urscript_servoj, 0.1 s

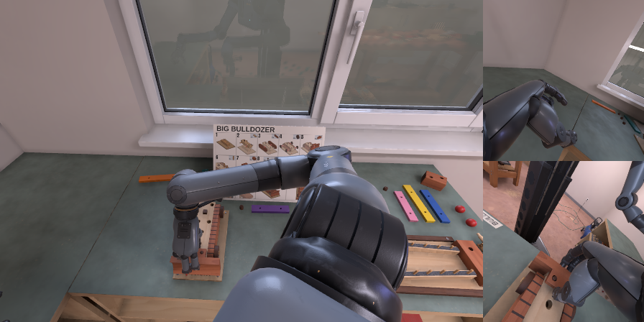R joints 6 66 -29 118 93 -79 -85, 364 -254 94, 2 -5 -100, -49 87 -5, 38, tips 17 19 123, 26 73 124, 6 73 124, -14 42 57. L joints 24 14 0 70 83 -60 -11, 642 97 135, -12 -88 -46, -97 21 -15, 35, tips 17 -11 123, 27 -81 125, 6 -44 75, -13 -41 67. Torso joints 765. Base. Head -58 42. Camera 95 -71 727, 39 -63 -67, -85 -53 0
servoj([0.1121, 1.1535, -0.5060, 2.0657, 1.6193, -1.3794, -1.4887]) # right
rq_move(154) # right
set_thumb([0.017, 0.019, 0.123]) # right
set_index([0.026, 0.073, 0.124]) # right
set_middle([0.006, 0.073, 0.124]) # right
set_ring([-0.014, 0.042, 0.057]) # right
servoj([0.4144, 0.2385, 0.0008, 1.2135, 1.4568, -1.0421, -0.1949]) # left
rq_move(163) # left
set_thumb([0.017, -0.011, 0.123]) # left
set_index([0.027, -0.081, 0.125]) # left
set_middle([0.006, -0.044, 0.075]) # left
set_ring([-0.013, -0.041, 0.067]) # left
set_torso([0.765])
set_base([0.000, 0.000, 0.0000])
set_head([-1.0110, 0.7319])

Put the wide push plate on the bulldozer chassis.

servoj([0.1126, 1.1488, -0.5112, 2.0596, 1.6141, -1.3770, -1.4920]) # right
rq_move(194) # right
set_thumb([0.020, 0.045, 0.117]) # right
set_index([0.025, 0.060, 0.121]) # right
set_middle([0.006, 0.060, 0.120]) # right
set_ring([-0.013, 0.042, 0.057]) # right
rq_move(162) # left
set_thumb([0.017, -0.010, 0.123]) # left
set_index([0.026, -0.080, 0.125]) # left
set_middle([0.006, -0.043, 0.075]) # left
set_base([0.000, 0.000, 0.0002])
